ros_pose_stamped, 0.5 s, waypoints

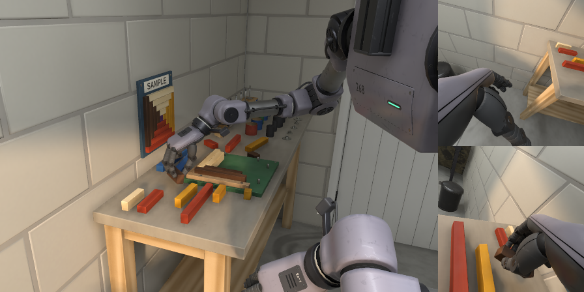R 437 -397 928, 14 6 -99, 90 41 15, 17, tips 15 30 124, 22 62 125, 5 62 125, -12 42 56, -28 40 51. L 236 68 930, -19 -64 -75, -96 -5 29, 96, tips 15 12 123, 26 -105 124, 5 -106 125, -16 -106 122, -40 -102 103. Base. Camera 388 579 1387, -7 -93 -36, -100 6 2
right_pose: {position: {x: 0.4372, y: -0.3973, z: 0.9281}, orientation: {x: 0.539, y: 0.839, z: 0.062, w: 0.045}}
right_gripper: {position: 0.0172}
right_thumb: {thumb_x: 0.0150, thumb_y: 0.0298, thumb_z: 0.1242}
right_index: {index_x: 0.0218, index_y: 0.0621, index_z: 0.1248}
right_middle: {middle_x: 0.0050, middle_y: 0.0618, middle_z: 0.1253}
right_ring: {ring_x: -0.0117, ring_y: 0.0423, ring_z: 0.0562}
right_little: {little_x: -0.0277, little_y: 0.0399, little_z: 0.0507}
left_pose: {position: {x: 0.2361, y: 0.0683, z: 0.9297}, orientation: {x: 0.711, y: -0.607, z: 0.144, w: 0.324}}
left_gripper: {position: 0.0960}
left_thumb: {thumb_x: 0.0150, thumb_y: 0.0120, thumb_z: 0.1231}
left_index: {index_x: 0.0259, index_y: -0.1054, index_z: 0.1244}
left_middle: {middle_x: 0.0050, middle_y: -0.1062, middle_z: 0.1253}
left_ring: {ring_x: -0.0161, ring_y: -0.1063, ring_z: 0.1217}
left_little: {little_x: -0.0397, little_y: -0.1020, little_z: 0.1032}
base: {forward: 0.0000, left: 0.0000, turn_left: 0.000}

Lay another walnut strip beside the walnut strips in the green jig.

right_pose: {position: {x: 0.4098, y: -0.4357, z: 0.9381}, orientation: {x: 0.369, y: 0.920, z: 0.121, w: 0.044}}
right_gripper: {position: 0.0024}
right_thumb: {thumb_x: 0.0159, thumb_y: 0.0413, thumb_z: 0.1213}
right_index: {index_x: 0.0209, index_y: 0.0566, index_z: 0.1230}
right_middle: {middle_x: 0.0050, middle_y: 0.0555, middle_z: 0.1230}
right_ring: {ring_x: -0.0117, ring_y: 0.0430, ring_z: 0.0555}
right_little: {little_x: -0.0276, little_y: 0.0406, little_z: 0.0508}
left_pose: {position: {x: 0.2356, y: 0.0689, z: 0.9296}, orientation: {x: 0.712, y: -0.607, z: 0.144, w: 0.323}}
base: {forward: -0.0001, left: 0.0000, turn_left: 0.000}
